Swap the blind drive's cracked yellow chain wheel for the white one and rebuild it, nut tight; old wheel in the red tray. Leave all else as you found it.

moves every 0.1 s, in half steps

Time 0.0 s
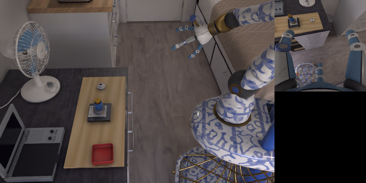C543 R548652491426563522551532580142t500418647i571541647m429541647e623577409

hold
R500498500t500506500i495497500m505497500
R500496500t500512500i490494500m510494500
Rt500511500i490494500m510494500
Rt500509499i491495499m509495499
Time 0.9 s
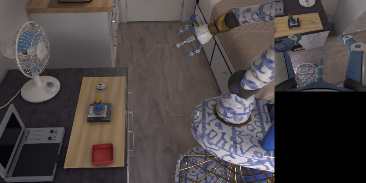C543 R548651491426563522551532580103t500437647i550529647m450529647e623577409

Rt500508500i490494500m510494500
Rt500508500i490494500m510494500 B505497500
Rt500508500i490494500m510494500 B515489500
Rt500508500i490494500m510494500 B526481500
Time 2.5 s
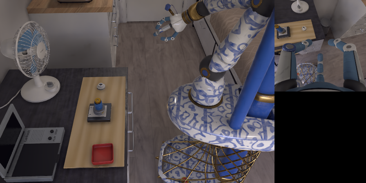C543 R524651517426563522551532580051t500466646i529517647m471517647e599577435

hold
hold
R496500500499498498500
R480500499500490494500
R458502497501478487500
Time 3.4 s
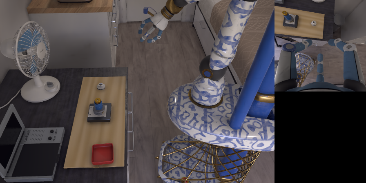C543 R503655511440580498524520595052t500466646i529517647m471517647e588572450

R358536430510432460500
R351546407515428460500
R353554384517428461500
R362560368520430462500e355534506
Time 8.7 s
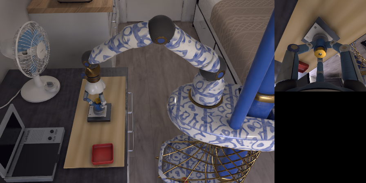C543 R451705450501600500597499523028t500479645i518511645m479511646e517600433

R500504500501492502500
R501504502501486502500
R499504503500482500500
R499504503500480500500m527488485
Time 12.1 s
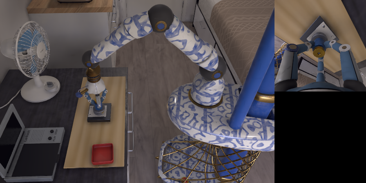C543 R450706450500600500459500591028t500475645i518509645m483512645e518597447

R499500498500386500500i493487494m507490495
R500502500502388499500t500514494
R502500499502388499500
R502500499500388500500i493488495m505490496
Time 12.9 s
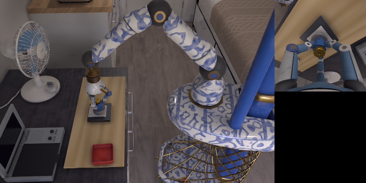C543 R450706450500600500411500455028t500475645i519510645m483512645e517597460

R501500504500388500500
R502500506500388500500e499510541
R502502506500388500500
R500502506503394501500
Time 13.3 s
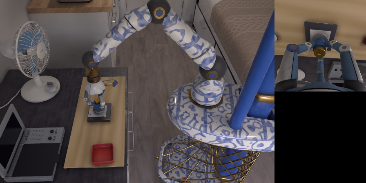C543 R451706449500600500470500404028t500476645i519510645m482511645e517599467

R498500507503430501500
R498500507500468500500i491487494m504489496
hold
hold
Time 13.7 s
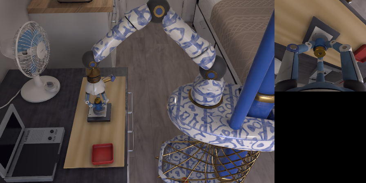C543 R451706449500600500504500400029t500477645i519511645m482511645e517600470

hold
Rt500508497i495494497m503495498
R498500505502504499500t500501500i499500500m501500500
R498500505502512499500t500499500i501500500m499500500
R500500504500522500500t500498500i501499500m498500500
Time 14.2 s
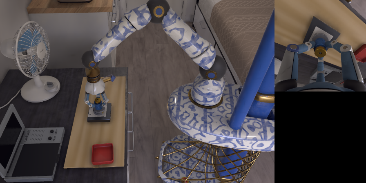C543 R450706450500600500501500400031t500476646i521513646m481513645e516600470

R500498504500544500500t500497500i501499500m498500500
R501496502500568500500t500497500i502500500m498500500
R501496502500594500500t500499500i501500499
R501494502500610500500
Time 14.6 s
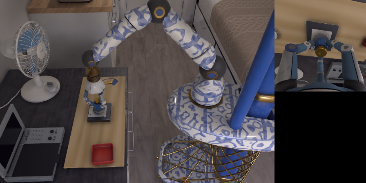C543 R450705450500600500466500406036t500473645i523513646m479513646e517598466

R500492500500618500500
R500492500500620500500
R502492499498622501500m499501500
R502492499498620501500t500498501i501501501m497502501
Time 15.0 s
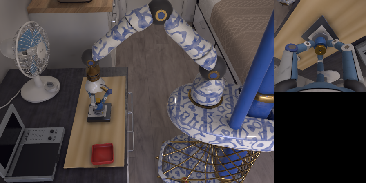C543 R451703450500600500403500474037t500473645i523513645m478513646e518596459

R502492499500620500500i502502501m497502501
R500492500500620500500t500498501m497501501
R500492500500620500500t500498500m498501500
R503492501498620501500
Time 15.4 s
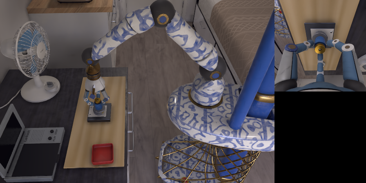C543 R451702450500600500412500547042t500471646i525514646m475514647e519595452

R503492501498620501500t500499500
R502492499500620500500
R500494500499620498500
R500494500500620500500i501500500
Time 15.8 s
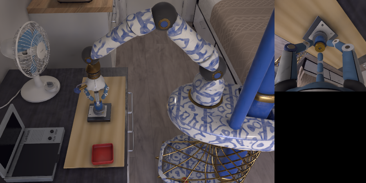C543 R451700450500600500490500599043t500470646i525515646m474515646e520595445

R501496502500620500500
R502496499500620500500
R500498500500620500500
R500500500500614500500
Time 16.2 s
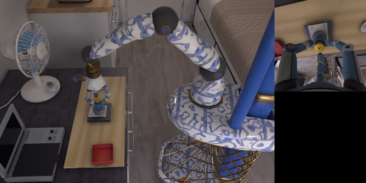C543 R451700450500600500569500572044t500470646i526515646m474515646e520596439

R500500500500576500500
R500500500500534500500
R500500500500510500500
hold
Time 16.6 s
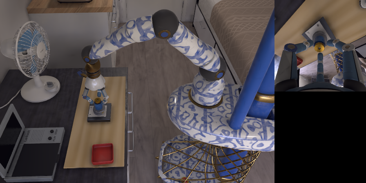C543 R451700450500600500590500543044t500470646i526515646m474515646e520597436

hold
hold
Rt500505500i496498500m504498500
hold
Rt500505500i496498500m504498500
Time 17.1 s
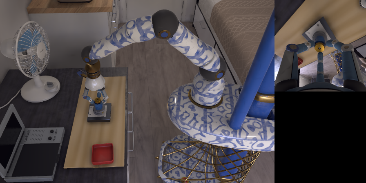C543 R451700450500600500590500543036t500474646i523513646m477513646e520597436

Rt500505500i496498500m504497500
Rt500504500i496498500m504497500
Rt500505500i496498500m504498500
Rt500499500i496498500m504498500
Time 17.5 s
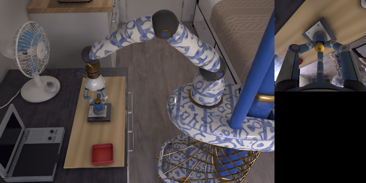C543 R451700450500600500590500543028t500478647i519511646m481511647e520597436

Ri496498500m499500500
Ri496498500
Ri496498500m499500500
Rt500504498i497498498m505497498
Rt500506498i495497497m508496497
R500500500500486500500t500505499i496498498m507497498
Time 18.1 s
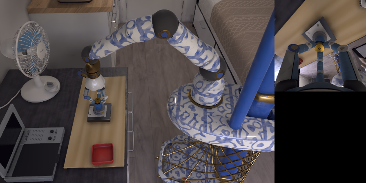C543 R451700450500600500590500543026t500477646i516509646m481511647e520597436

R500498500500460500500t500505499i495497498m507496498
R500498500500428500500t500505498i494496497m508496497
R500498500501398502500t500505498i493494496
R500498500501382502500t500506498m509497496
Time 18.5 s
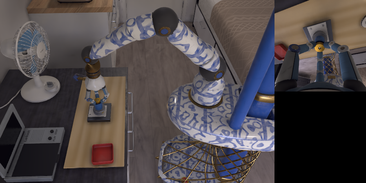C543 R451700450500600500561500580025t500478646i515510646m482509647e520596439

R500498500500376500500i492493495m510496495
R500498500500374500500t500507497i490493494m511496495
R500498500500376500500t500508497i490492494m511496495
R503498501500376500500
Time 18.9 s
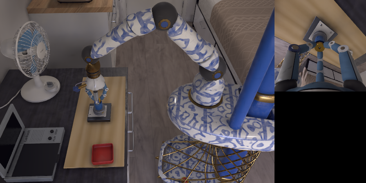C543 R451700450500600500476500597024t500479646i516510646m483510646e520594446

R503498501502376499500
R503498501502376499500i490493495
R503498501500376500500
R503498501500374500500
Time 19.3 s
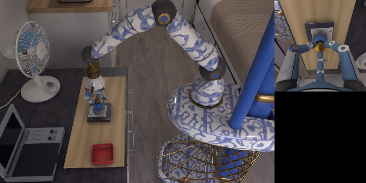C543 R451700450500600500409500542024t500479646i517510646m483510646e520594453

R503498501502374499500
R503498501502376499500e498502539
R503498501500376500500
R503498503500376500500
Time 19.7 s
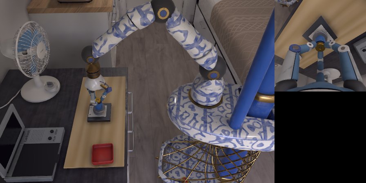C543 R451700450500600500411500455024t500480646i516511647m483511646e520595461

R503498503502376499500
R501498504502376499500
R501498504502374499500t501505497i490490494m511495495
R501498504501374502500
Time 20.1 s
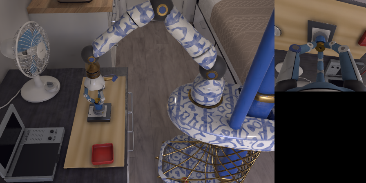C543 R451700450500600500479500402024t500480646i516511647m483511646e519596467

R501498504501376502500
R501496504502376499500
R501498504502376499500
R501498504503400501500
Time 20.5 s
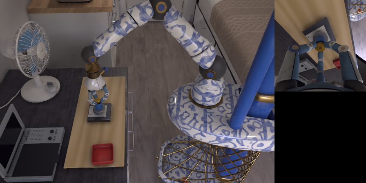C543 R451700450500600500563500423024t500480645i516511646m483511646e519599474

R501498504501446502500i489490493m511496495
R501498504500482500500
hold
R500498504500500500500
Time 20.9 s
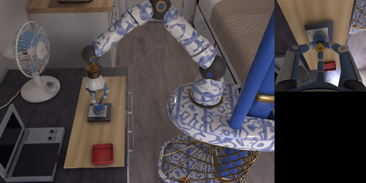C543 R451700450500600500581500441024t500479645i515511646m484512646e519600476

hold
Rt501506498i490491495m509495496
Rt500503499i495495497m505497498
R500496504500504500500t500499500i500499500m500499500
R500496504500508500500i501500500m499500500
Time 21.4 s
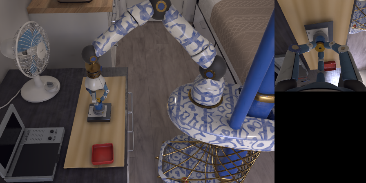C543 R451699450500600500581500441025t500479646i516511646m483513647e519599476

R500498504500514500500t500498500i501500500m499500500
R501500502500532500500t500498500i502501500m499500499
R500500500500556500500t500497500i503501499m499500499
R500500500499582498500m498500499
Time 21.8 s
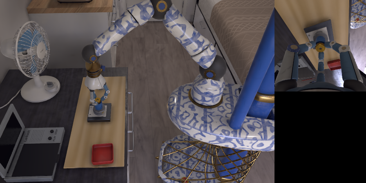C543 R451699450499600500565500424031t500476646i518512646m480515647e519598474

R500502500499604498500t500499500i502501500
R500500500499616498500t500499500i503501500m498500500
R499500498500620500500m498500500
R499500498500620500500t500499501i503501501
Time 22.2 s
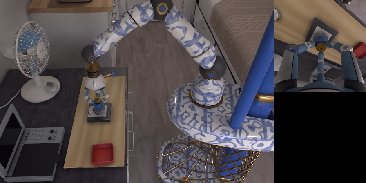C543 R451699450500600500492500400035t500475646i521513646m479515646e519596468

R499500498498620501500t500499501m498499501
R500500500498622501500t500499501
R500500500499622498500t500499500i501500500m499499500
R502498499499622498500
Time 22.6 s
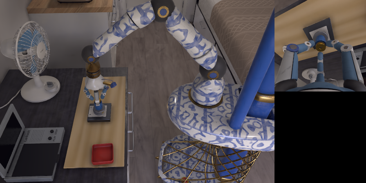C543 R451700450500600500418500442038t500474647i523514647m477514647e520595461

R500498500500620500500
R500500500500620500500
R500500500498622501500
R500500500498622501500
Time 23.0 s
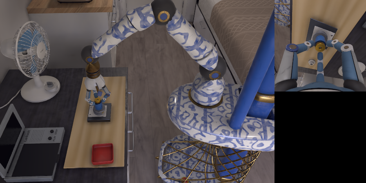C543 R451700450500600500403500526038t500473646i523514647m477513646e520594454

R500500500500622500500
R500500500500620500500
R500500500500620500500
R500500500498620501500
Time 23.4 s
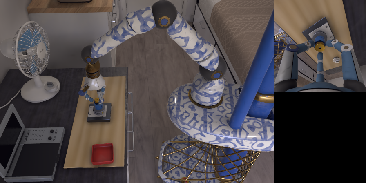C543 R451699450500600500457500590038t500473646i523514647m477513646e520594448

R499500498498622501500
R500500500500622500500
R502500499500622500500
R500500500500620500500e500506477
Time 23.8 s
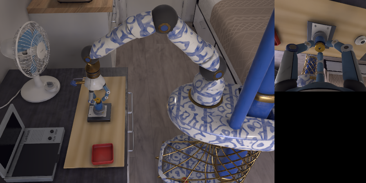C543 R451700450500600500543500591038t500473646i523514647m477513646e520595441

R500500500498620501500
R500500500498598501500
R502500499500556500500
R500500500500520500500
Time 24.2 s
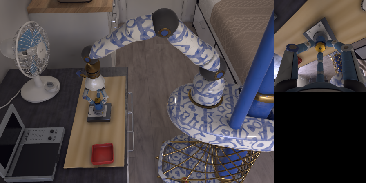C543 R451700450499600500589501545038t500473646i523514647m477513646e520596437

hold
hold
hold
Rt500505500i496497500m504498500
hold
